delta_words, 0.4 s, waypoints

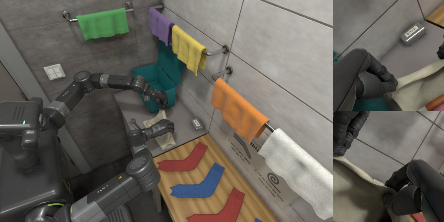R 16 843 669, 54 72 43, 69 -68 27, 0, tips 15 44 122, 21 56 125, 4 53 124, -13 50 122, -28 52 110. L -25 805 783, 8 100 -3, -96 7 -28, 0, tips 15 -43 125, 23 -48 125, 5 -52 127, -13 -47 122, -27 -49 109. Base. Camera 1755, 0 73 69, 100 0 0

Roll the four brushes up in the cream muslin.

R right 22 up 12 away 5 tipaway 1 ccw 2 tipleft 3t501512495i499491497m500497498r500501500l500500500 L right 18 down 11 away 7 tipaway 2 cw 1 tipleft 1t503476490i497512495m500510495r500500500l500499500
